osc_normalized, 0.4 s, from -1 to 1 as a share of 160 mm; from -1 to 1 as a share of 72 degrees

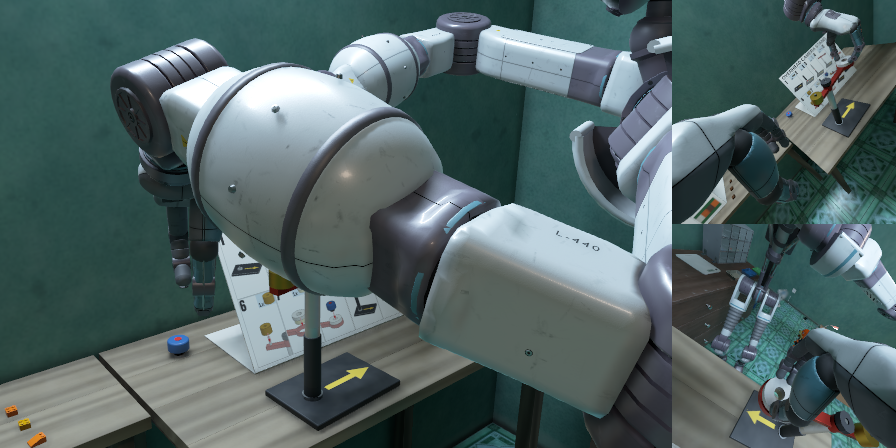R 508 113 269, 2 -1 -100, -97 26 -2, 37, tips 22 23 153, 34 80 155, 9 81 155. L 504 548 340, 0 0 -100, -76 64 1, 60, tips 21 -18 153, 34 -98 155, 9 -99 154. Camera 33 1043 627, 48 -82 -31, -86 -51 1

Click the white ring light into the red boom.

[-0.003, 0.003, 0.005, 0.000, 0.000, 0.000, 0.69, 0.008, 0.036, -0.008, -0.005, -0.034, -0.009, 0.000, -0.018, -0.009, 0.000, 0.000, 0.000, 0.000, 0.000, 0.000, -0.01, 0.000, 0.000, 0.000, 0.000, 0.000, 0.000, 0.000, 0.000, 0.000]
